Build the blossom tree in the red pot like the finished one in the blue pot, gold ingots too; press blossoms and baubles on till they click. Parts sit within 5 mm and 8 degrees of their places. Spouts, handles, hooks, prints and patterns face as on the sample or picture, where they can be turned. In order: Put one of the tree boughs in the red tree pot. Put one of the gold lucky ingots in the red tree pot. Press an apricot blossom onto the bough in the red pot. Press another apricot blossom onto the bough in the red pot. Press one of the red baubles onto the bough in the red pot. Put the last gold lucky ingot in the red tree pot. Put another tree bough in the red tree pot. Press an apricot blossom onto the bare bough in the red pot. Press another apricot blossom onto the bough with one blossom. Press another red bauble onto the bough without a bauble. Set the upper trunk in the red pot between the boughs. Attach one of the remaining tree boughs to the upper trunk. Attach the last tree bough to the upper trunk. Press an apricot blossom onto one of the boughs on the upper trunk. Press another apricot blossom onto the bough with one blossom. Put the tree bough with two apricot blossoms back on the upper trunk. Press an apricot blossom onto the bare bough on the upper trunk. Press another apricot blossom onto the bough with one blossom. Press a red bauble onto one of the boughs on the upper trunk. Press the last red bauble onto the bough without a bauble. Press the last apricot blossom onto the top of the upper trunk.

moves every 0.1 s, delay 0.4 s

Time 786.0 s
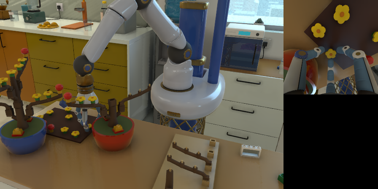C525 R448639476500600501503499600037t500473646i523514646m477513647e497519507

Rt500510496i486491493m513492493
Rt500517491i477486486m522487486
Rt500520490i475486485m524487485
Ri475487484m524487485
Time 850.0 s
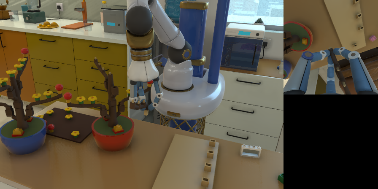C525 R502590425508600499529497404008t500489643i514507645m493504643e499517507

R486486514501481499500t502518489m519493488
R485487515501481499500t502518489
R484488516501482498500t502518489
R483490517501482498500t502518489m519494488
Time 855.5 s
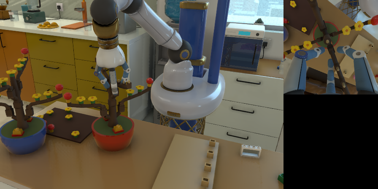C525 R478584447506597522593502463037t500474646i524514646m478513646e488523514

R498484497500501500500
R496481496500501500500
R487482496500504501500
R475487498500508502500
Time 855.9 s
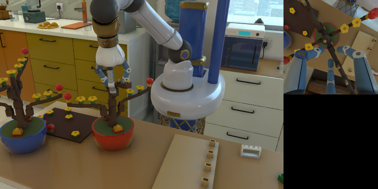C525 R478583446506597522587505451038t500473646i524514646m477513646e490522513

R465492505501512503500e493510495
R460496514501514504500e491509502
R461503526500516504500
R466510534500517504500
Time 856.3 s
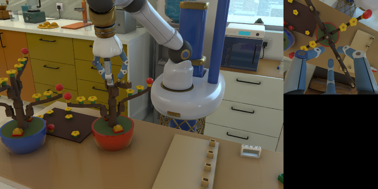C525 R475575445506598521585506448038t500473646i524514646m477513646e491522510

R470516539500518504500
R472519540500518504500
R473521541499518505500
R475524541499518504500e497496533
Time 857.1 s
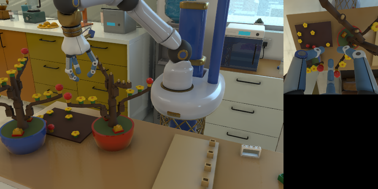C525 R446582467505598518551513415038t500473646i524514646m477513646e485522526

R478533535497514503500
R479535535496513503500
R480537534496512503500e494510525
R481537532496511503500e493512524
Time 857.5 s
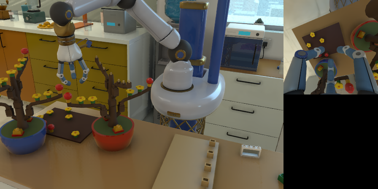C525 R435594484505599515528513405038t500473646i524514646m477513646e483522538

R483537529496510503500e493513521
R485536525496509502500
R489531518496507502500
R493526512497504502500
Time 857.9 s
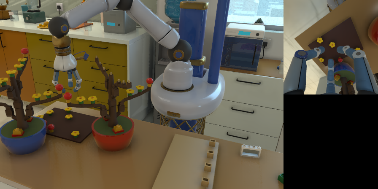C525 R426610499503600508508508401038t500473646i524514646m477513646e481525548

R497518506498502501500
R499511502
R500505500
hold
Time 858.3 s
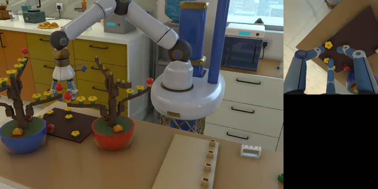C525 R419625509501600502494502400038t500473646i524514646m477513646e478531555

hold
hold
hold
R501505501
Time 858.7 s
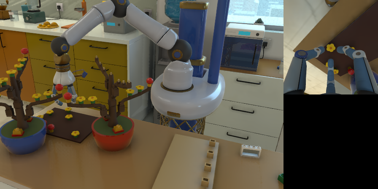C525 R418631511500600500492500400038t500473646i524514646m477513646e476533557

R501511501
R501515500500501500500
R501515500
R500512500
R500508500
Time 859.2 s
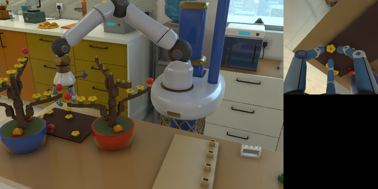C525 R419633511500600500492500400038t500473646i524514646m477513646e476534557

R500504500
hold
hold
Rt500502500i498499500m501499500
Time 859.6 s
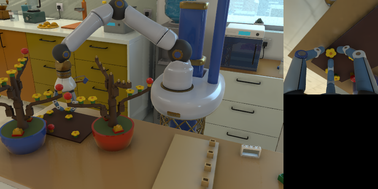C525 R419638511500600500491500400038t500473646i524514646m477513646e474536556

Rt500505500i496498500m503498500
hold
Rt500505500i496498500m503498500
Rt500505500i496498500m503498500
Ri496498500m503498500
Rt500499500i501500500m504498500
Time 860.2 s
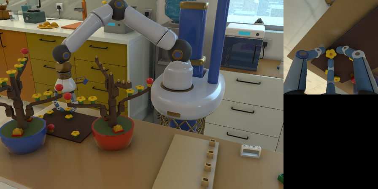C525 R419639511500600500491500400035t500475646i522513646m478513646e474537556

Rt500505498i494495497m506497498
Rt500515493i482489490m517490491
Rt500519490i477487486m521488487
Rt500517492i479488488m519489488
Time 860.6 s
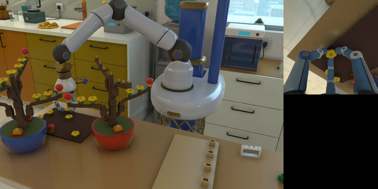C525 R419639511500600500491500400027t500480647i519512647m481511647e474537556

Rt500515493m519490489
Rt500515493
hold
R500499500
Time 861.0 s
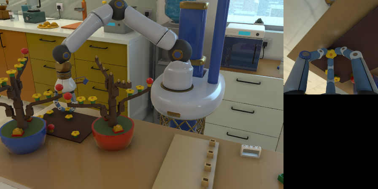C525 R419639511500600500491500400023t500482646i518511646m483510646e474537556

R500495500t500516492m520489488
R501489499
R503482496i479487487
R505476492e507489499
R508467487500502500500e510485497
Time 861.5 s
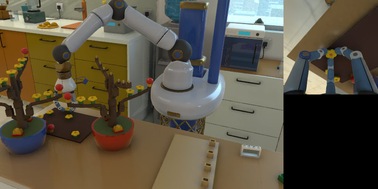C525 R419639511500600500491500400023t500481646i518511646m483510646e474537556

R511459483500503500500e513480493
R513454480501503500500e515478490
R514453479501504499500
R515453479500505499500
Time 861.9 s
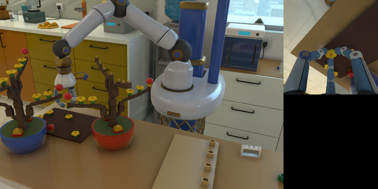C525 R420632509500600500491500400023t500481646i518510646m483510646e476533556

R516453479500505500500
R516453478501506500500
R517454478501506499500
R519455478500507499500e514487488
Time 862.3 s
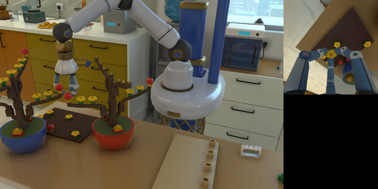C525 R425615503500600501487501401023t500481646i518510646m483510646e483523552

R520456478500508500500e514488488
R522457477501509500500e515488486
R525459476501509500500e515489485
R531464476501510500500
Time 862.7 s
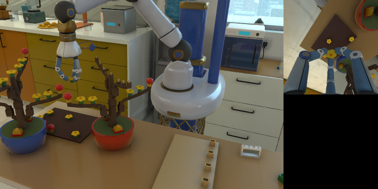C525 R432592492500600502478502403023t500481646i518510646m483510646e491515546

R536470477501510500500
R540481479501510500500
R541493482500510500500
R537501486500508499500
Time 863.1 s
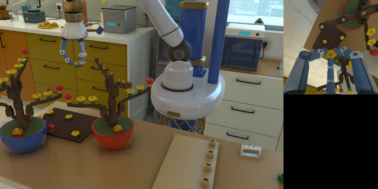C525 R442573482499600503465502406023t500481646i518510646m483510646e498509540

R529504490500506499500
R516506495
R506507499500501500500
Ri478488487m521489487
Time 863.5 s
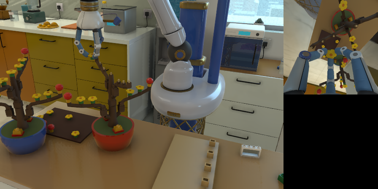C525 R459565473499600504451503413023t500481646i518510646m483510646e509503536

R500501500
hold
hold
hold
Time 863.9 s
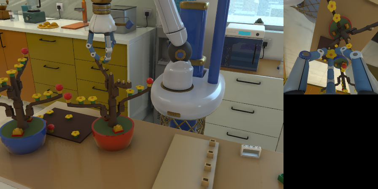C525 R468567471499600504446503416023t500481646i518510646m483510646e514501535

R499505503498501500500t500523487i471483480m528485480
R498510506495501500500t500525486i469482478m530484478e507497509
R499509506
R500507504498500500500i468482477m530484478
R500506501
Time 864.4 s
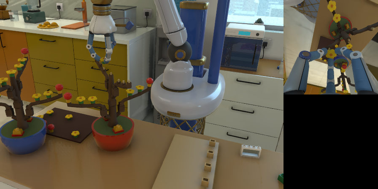C525 R468567471499600504446503416023t500481646i518511646m483509645e514501535

R500507500
R499509501
R499511502
R499511502
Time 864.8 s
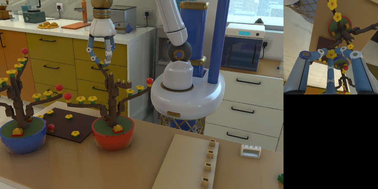C525 R467571473500600500445499416022t500482645i518510646m483509645e517500538

R500512500i470483479m532485478
R500512500500500500500
R499513501t500524485i471482479m532484478
hold
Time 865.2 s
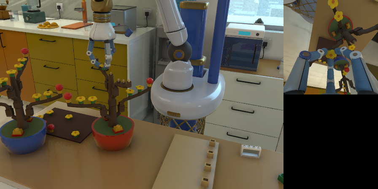C525 R467574474499600499445499416022t500482646i517510645m482509645e516500538

R499512501
R499504501
R499497501
R499497501
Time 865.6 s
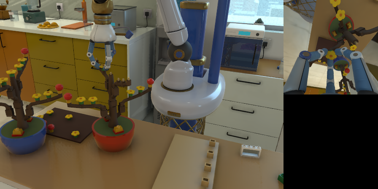C525 R467576474499600498446498416022t500483645i516511644m481509645e517500538

hold
hold
hold
Rt500512495i484490492m517491491
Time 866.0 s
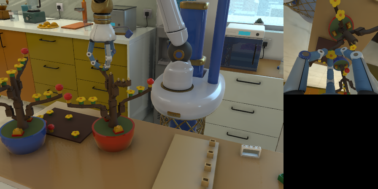C525 R467575473499600498446498416022t500483644i516511644m482509645e517500538

Rt500501500i499500500m501500500
Rt500499500i501500500m499500500
Rt500499499i501500500m499501500
Rt500498499i501500499m499500499
Rt500498499i501501499m498501499
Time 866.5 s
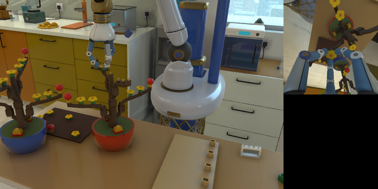C525 R467575474499600499445498416022t500483645i516511644m481509646e517500538

hold
Rt500499500i501500500
hold
hold
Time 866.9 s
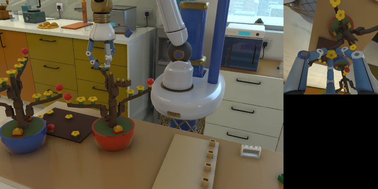C525 R467574474499600499445499416028t500480645i519513645m479510646e517500538

R500497500
R500492501
R496488500500501500500
R489486499i499500500
R479487500500502500500t500497501i500500501m499501501
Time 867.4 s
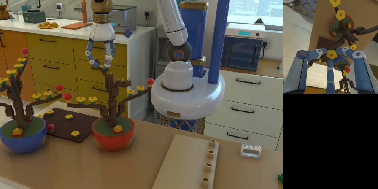C525 R467574474499600499445499416031t500479644i520513644m478511645e517500538

R470490502500504500500t500496502i501500502e473511501
R463500506500505500500t500496502i502500502m499502501
R459514511500505500500t500497501i502500501
R460526512500506500500i502500500
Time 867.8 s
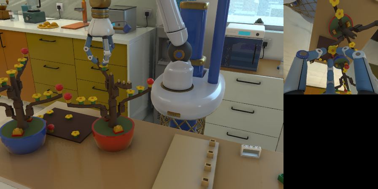C525 R464570474499600499445499417031t500479644i520513645m478511645e516501538

R462534510500506500500
R466539510500506501500t500499500i501500500
R471544511500507501500
R477546513500507501500e480516506
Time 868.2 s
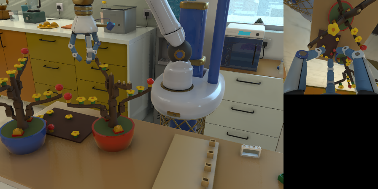C525 R449570476500600499439499421036t500475646i522514647m477513646e503506538

R481549515500506501500e481516508
R485549517500506500500
R488549517500505500500
R489548517500505501500
